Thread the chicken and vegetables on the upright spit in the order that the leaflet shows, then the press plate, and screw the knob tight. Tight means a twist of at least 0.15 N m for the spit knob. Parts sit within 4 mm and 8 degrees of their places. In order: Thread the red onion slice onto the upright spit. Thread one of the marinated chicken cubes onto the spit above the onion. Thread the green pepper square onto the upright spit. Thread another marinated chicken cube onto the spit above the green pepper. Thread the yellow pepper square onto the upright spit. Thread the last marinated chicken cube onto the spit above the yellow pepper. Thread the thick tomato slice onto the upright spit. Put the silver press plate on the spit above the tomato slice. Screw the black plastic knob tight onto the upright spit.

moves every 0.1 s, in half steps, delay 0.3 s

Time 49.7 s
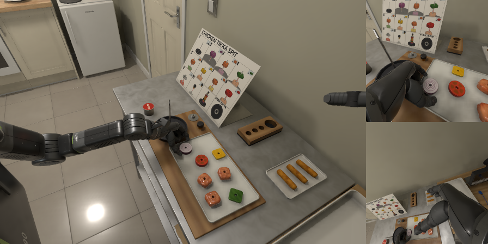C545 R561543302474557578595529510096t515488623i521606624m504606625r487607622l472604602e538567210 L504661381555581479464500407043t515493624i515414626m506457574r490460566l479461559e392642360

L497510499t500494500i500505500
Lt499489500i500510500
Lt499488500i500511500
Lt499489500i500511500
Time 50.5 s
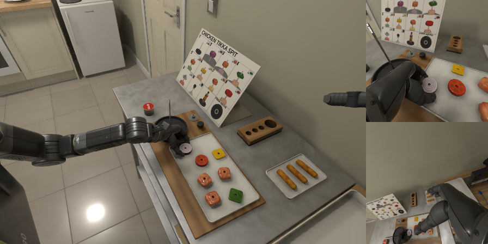C545 R560543302474557578595529511096t515488623i521606624m504606625r487607622l472604602e538567210 L504661381555581480464501407030t516485625i515423626m506457574r490460566l479461559e392642360

Lt499491499i501509499m500500497r500500497
Lm500500497r500500497l500500498
Lm500500497l500499498
Lm500500497r500500497l500499498
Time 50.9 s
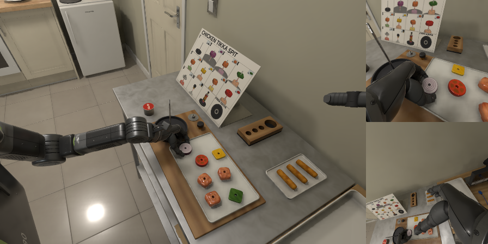C545 R561543302474557578595529511096t515488623i521606624m504606625r487607622l472604602e538567210 L504662381555581480464501407030t517486624i515425625m506457571r490460563l479461557e392642360

hold
L497502499m500500497r500499497l500499498
L497488499
L494462501
L488428503m500499498r500499498l500499498
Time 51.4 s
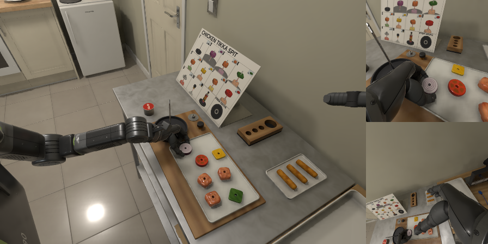C545 R560543302474557578595529511096t515488623i521606624m504606625r487607622l472604602e538567210 L504662381555581479464501407030t517485624i515425625m506457567r490460560l479459554e392642360

L477410506
L462400509
L454398515t501491499m500499498r499499499e487468543
L452396520
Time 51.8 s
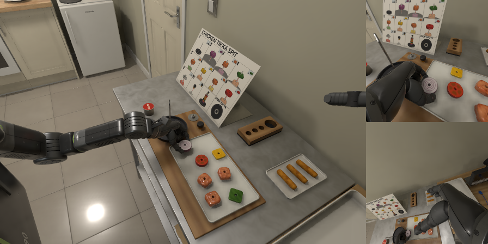C545 R561543302474557578595529511096t515488623i521606624m504606625r487607622l472604602e538567210 L503652381555581479464500407030t515485624i515425625m506456564r490459557l479458552e393640363

L458400533
L469404547
L482418566
L492438583
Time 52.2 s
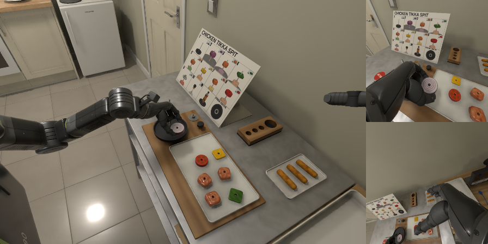C545 R561543302474557578595529511096t515488623i521606624m504606625r487607622l472604602e538567210 L493628386555581479464500407030t516485624i515425625m506455562r490458556l478458551e391633372

L491464581
L480490567
L477508541
L484514518
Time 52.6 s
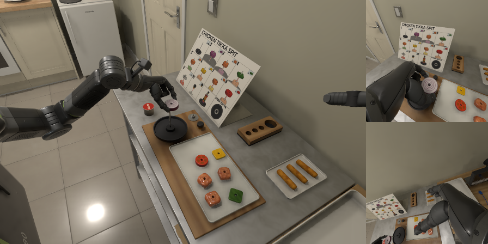C545 R561543302474558578595529511096t515488623i521606624m504606625r487607622l472604602e538567210 L491616399555581479464500407030t516485624i515425625m506455562r490458556l478458551e393625380

L494510505
hold
Lt502491499i500509499r500499500
L499498498
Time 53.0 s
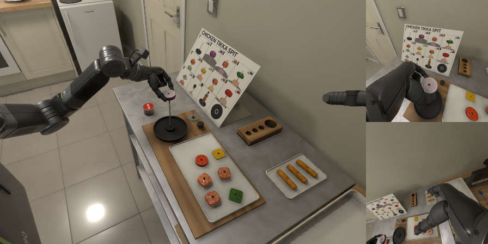C545 R560543302474558578595529511096t515488623i521606624m504606625r487607622l472604602e538567210 L488618407555581479464500407030t516485624i515425625m506455562r490458556l478458551e389625380

hold
L497502499
L501510502
L502516504
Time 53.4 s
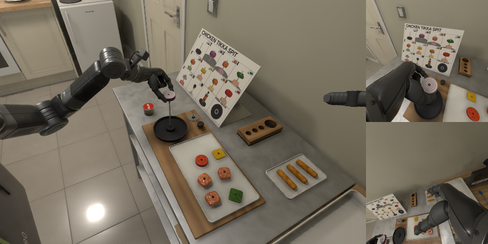C545 R561543302474558578595529511096t515488623i521606624m504606625r487607622l472604602e538567210 L488618407555581479464500407030t517485624i515425626m506455562r490457556l478458551e389625380

L500518500
L497524499
L497534499
L497550499
